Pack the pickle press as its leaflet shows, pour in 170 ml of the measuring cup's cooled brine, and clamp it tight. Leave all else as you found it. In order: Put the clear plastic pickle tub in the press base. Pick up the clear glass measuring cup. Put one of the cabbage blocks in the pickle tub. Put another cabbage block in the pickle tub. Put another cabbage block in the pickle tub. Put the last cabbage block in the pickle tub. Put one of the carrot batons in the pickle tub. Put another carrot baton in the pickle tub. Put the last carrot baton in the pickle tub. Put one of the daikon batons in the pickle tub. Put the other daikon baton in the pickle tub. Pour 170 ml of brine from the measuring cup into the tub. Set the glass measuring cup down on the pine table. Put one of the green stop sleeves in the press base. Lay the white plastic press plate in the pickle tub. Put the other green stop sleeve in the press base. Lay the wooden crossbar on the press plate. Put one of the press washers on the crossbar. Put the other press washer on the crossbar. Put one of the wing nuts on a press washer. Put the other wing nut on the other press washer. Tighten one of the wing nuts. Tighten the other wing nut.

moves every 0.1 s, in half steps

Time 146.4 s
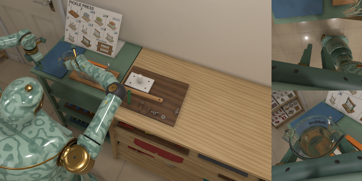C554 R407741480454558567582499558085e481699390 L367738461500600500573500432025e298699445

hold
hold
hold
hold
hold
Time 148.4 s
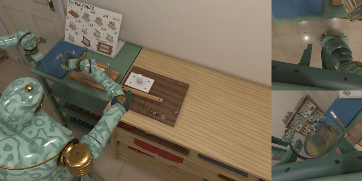C554 R403740479427538557567552552085e485721389 L367738461500600500573500432025e298699445

R499500497495500513500
R497500496497500510500
R497502496497500510500
R499500497498500508500
R501496498498500508500
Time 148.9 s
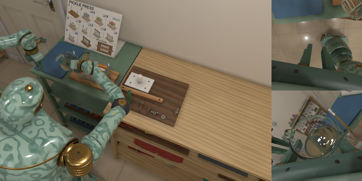C554 R402741478424533556563559551085e485726388 L367738461500600500573500432025e298699445

R501496498498500508500
R499498497498500508500
R498498499497500510500
R498496499497500510500
R499494497498500508500
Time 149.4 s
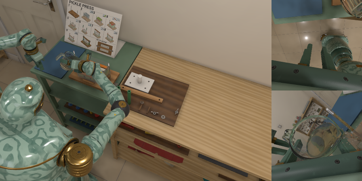C554 R402741478422529555558565549085e484730387 L367738461500600500573500432025e298699445

R499494497498500508500
R501494498496500507500
R501494498496500507500
R501494498498500508500
R499496497498500508500
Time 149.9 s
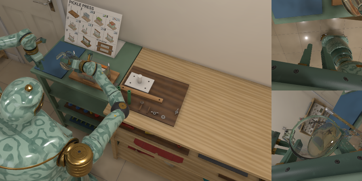C554 R403740478420525554553570547085e484733387 L367738461500600500573500432025e298699445

R498494499498500508500
R500492500498500508500
R501492498498500508500
R501494498499500506500
R501494498498500508500
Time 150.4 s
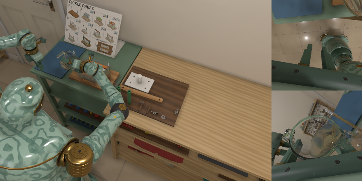C554 R403739479418521553549574546085e483735386 L367738461500600500573500432025e298699445

R501496498498500508500
R499496497498500508500
R499494497498500508500
R501492498497500510500
R503492499497500510500
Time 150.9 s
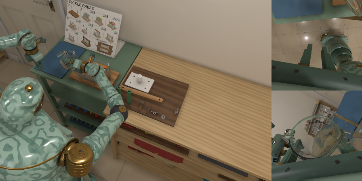C554 R403738479417516553543579543085e482738386 L367738461500600500573500432025e298699445

R500492500497500510500
R500492500497500510500
R503492499497500510500
R503494499495500509500
R503494499497500510500
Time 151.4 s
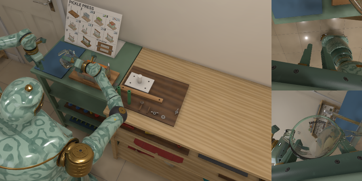C554 R403737479415511552536584540085e481740385 L367738461500600500573500432025e298699445

R503492499497502510500
R503492499496502512500
R503494499495500513500
R503494499495498513500
R503490499495500513500
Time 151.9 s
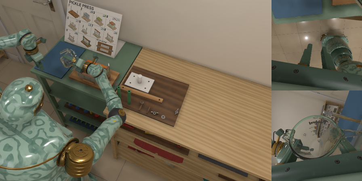C554 R404736479415504552526589537085e480744385 L367738461500600500573500432025e298699445

hold
hold
hold
hold
hold
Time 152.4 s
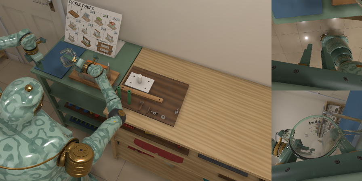C554 R405736479415502552524590536085e480745384 L367738461500600500573500432025e298699445

hold
hold
hold
hold
hold
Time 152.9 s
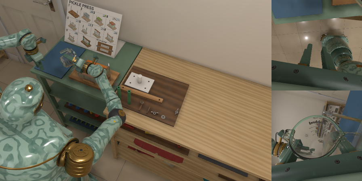C554 R405736479415502552524590536085e480745384 L367738461500600500573500432025e298699445

hold
R498498499501500498500
R495504497507500488500
R491510495513500473500
R492514493513500464500
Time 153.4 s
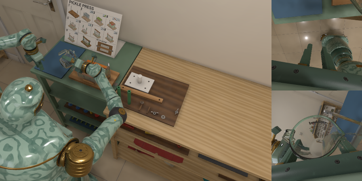C554 R403737479416511553536584541085e481742385 L367738461500600500573500432025e298699445

R494514494513500464500
R497514496513500464500
R496510498515498465500
R498506499515500465500
R499500497514500466500
